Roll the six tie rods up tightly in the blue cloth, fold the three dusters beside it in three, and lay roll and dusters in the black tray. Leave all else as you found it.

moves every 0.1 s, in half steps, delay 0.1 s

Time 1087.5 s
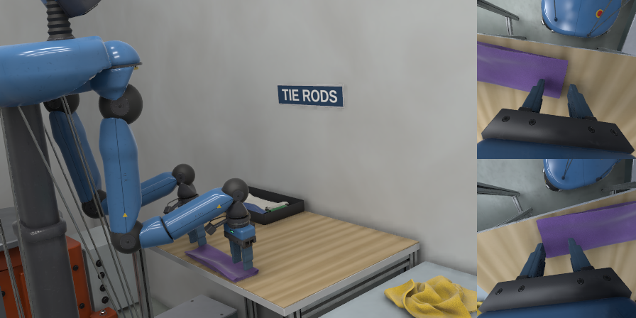C512 R491666629498599510443491582046e416628611 L455666682509600496443508582046e373627695

R500504496
R498500499500500500500 L498500499
hold
R500500500
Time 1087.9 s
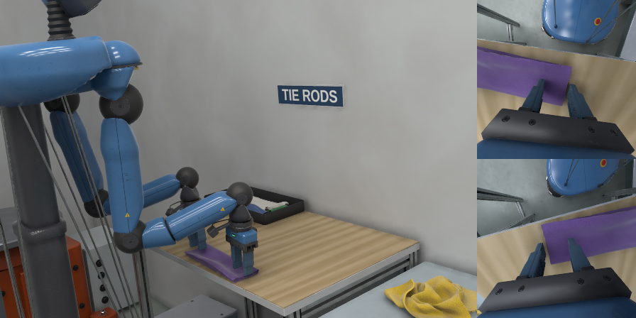C512 R491668627495600507444491582046e417628611 L455668680505600493443508582046e374626694

R503506499 L500506504500502500500
R505512498 L501512507
R503512497 L502512505
R501508498 L501508503
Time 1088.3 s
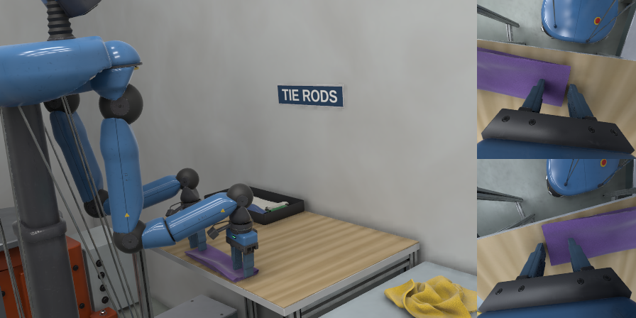C512 R492670627495600507444491582046e417628611 L455669681505600493444508582046e374627695

R500508500 L499508502
R500508500 L500508500
R500508500 L500508500
R500508500 L500508500
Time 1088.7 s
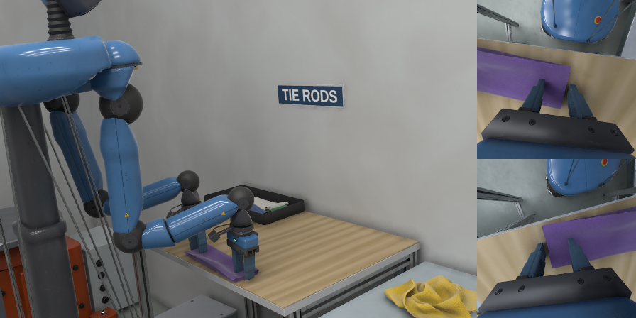C512 R492671627495600507444491582046e417628611 L455671681505600493444508582046e374627695

R500508500500502500500
hold
hold
R499508502502500501497 L500506500499500502496
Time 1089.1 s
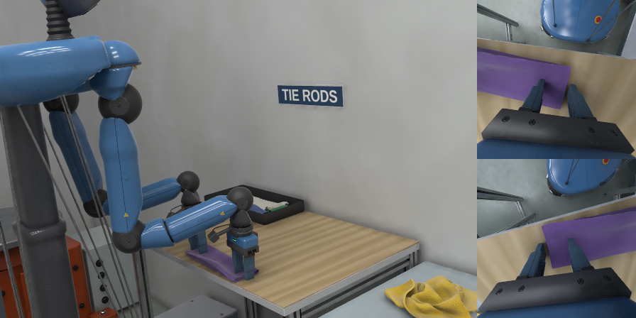C512 R492672627496600507444492582045e417628611 L455672681505600493444508582046e374626695

R499508502500500500493 L500506500500500500492
R497508501 L501506498
R495506506503500503495 L502506496498500499488
L502506495
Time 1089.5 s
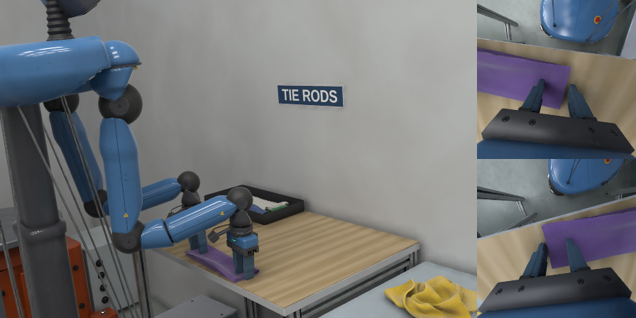C512 R492672627497600506444493583039e417628611 L455672681505600494444507582046e374626695

R495506506504500502495 L505506494498500499495
R494506508 L506506492496500498500
R495506506503500503495 L505504494496500498495
R495506506505500504500 L505504494496500498500
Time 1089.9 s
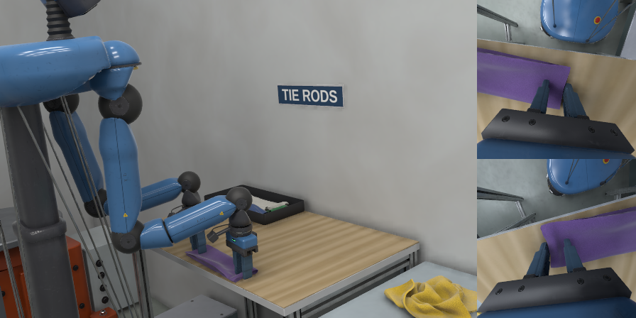C512 R491672628496600507444492583030e416628611 L455672681504600493444508582030e375626695

R495506506505500504495 L504504495496500498496
R494506508505500504500 L504504495495500496500
R494506508505500504495 L504504495495500496495
L505504494495500498500
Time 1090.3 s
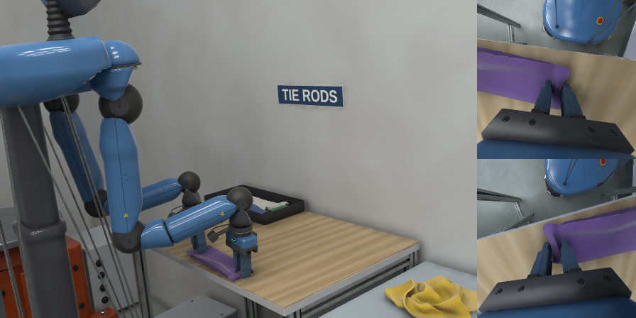C512 R491672628494599508444490582022e417628611 L456672680506599492444510582023e374626695

R498506505505500504495 L504504495496500498495
R497506507506500505500 L505504494495500498500
R498506505507500503496 L502504495495500498496
R497506507 L504504495495500496500
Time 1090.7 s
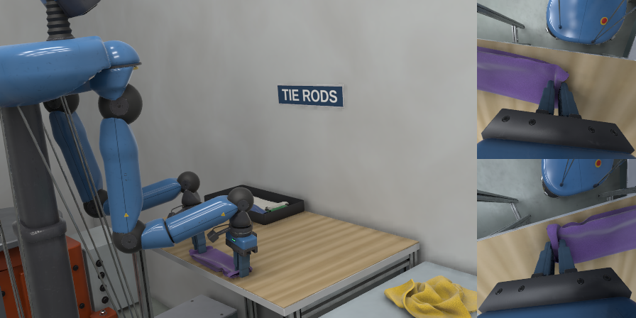C512 R490672629492599511445486582014e417628611 L456672679508599488444514582014e374627695

R495506506505500504495 L503504497497500497497
R494506508 L503504497
L503504497
R496506505502500501494
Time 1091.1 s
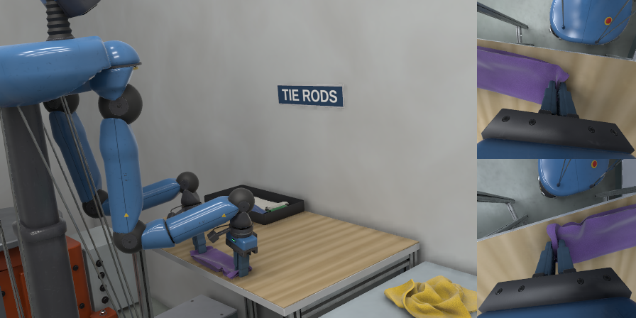C512 R490672630491599514445483582012e417628611 L457672678510599486444517581009e373627695

R496506505502500501494
R498506504501500503495 L500504500
R498506504501500503495
R498506504502500501495
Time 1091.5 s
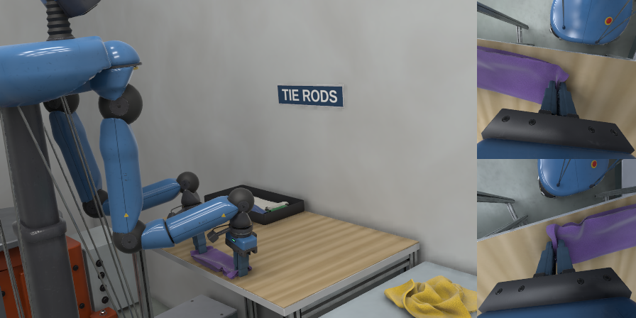C512 R490672630491599514445483582010e417628611 L457672678510599486444517581009e373627695

hold
hold
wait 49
R498498504 L502498501
R501492503503498499500 L501490503500500500500
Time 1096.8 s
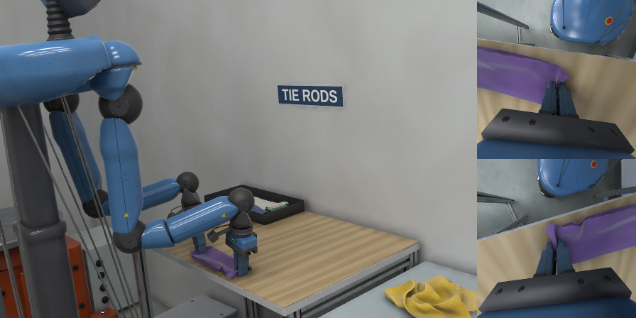C512 R490672630491599514445483582010e417628611 L457672678510599486444517581008e373627695

R504488502 L503486503501500498500
R504484502503500497500 L503482503502500496500
R506478505505500494500 L504478506506500492500
R508476508507500490500 L507474510509500489495
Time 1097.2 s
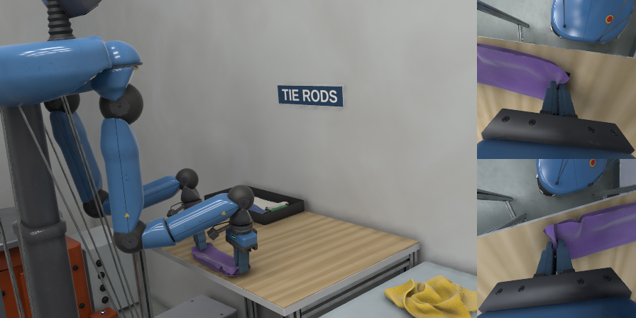C512 R490669631492598516444482581009e417628611 L458668679512598487445517581006e373627695

R510476511509500489500 L510474511509500489500
R510476513510500487500 L510474513509500489500
R510474517510500487500 L510474517509500489500
R513474521509500489500 L510472522509500489500
